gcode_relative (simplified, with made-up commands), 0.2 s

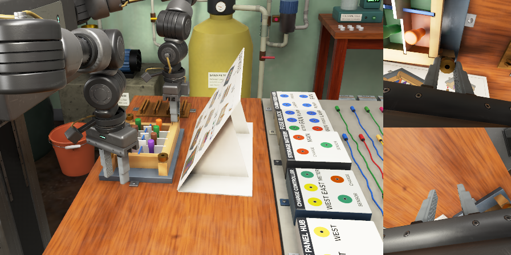R 397 -198 122, 0 0 -100, -94 33 0, 38. L 406 219 75, 0 0 -100, -8 100 0, 25. Base. Camera 761 -886 624, -24 86 -45, 97 26 -2

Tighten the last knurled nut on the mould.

T2 G91 G1 X0.0 Y0.7 Z0.0 A0.0 B0.0 C-0.2 S37.1
